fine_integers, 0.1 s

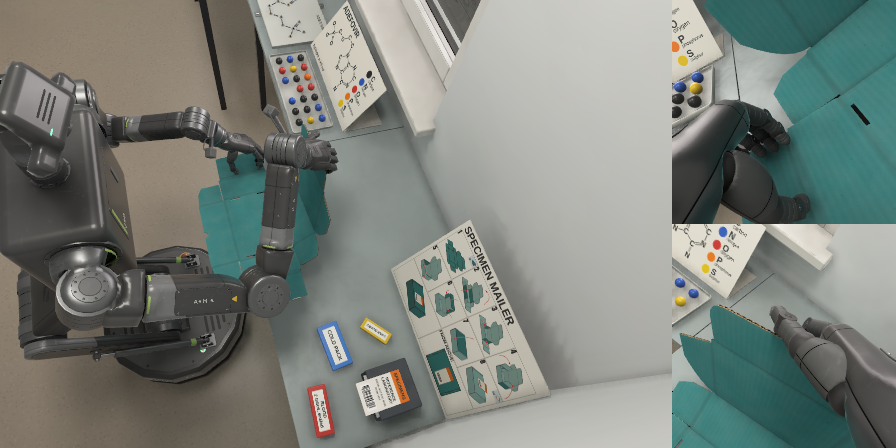R 510 47 242, -14 21 -97, 97 21 -9, 0, tips 64 96 80, 23 80 105, 5 84 111, -13 78 105, -32 68 91. L 379 208 19, 5 -24 -97, -100 -2 -5, 54, tips 15 -12 124, 21 -81 125, 4 -82 125, -12 -82 122, -28 -84 109. Base. Camera 308 -534 1200, 21 37 -90, 95 -30 10
51013,4736,24230,-18298,-22449,-1146,0,6438,9578,7998,2347,8049,10540,471,8438,11136,-1334,7834,10546,-3166,6834,9136,37860,20844,1908,21295,-21023,3075,5447,1537,-1193,12415,2098,-8128,12526,398,-8152,12521,-1224,-8191,12162,-2767,-8442,10948,0,0,0

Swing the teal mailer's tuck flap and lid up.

45369,6065,26212,-18507,-21740,-496,0,6445,9573,8000,2344,7976,10478,468,8447,11147,-1336,7823,10541,-3156,6887,9129,37639,20827,722,21297,-21063,3146,5507,1042,-1109,12500,2095,-8146,12526,397,-8165,12562,-1247,-8205,12197,-2765,-8484,10946,6,-4,-2
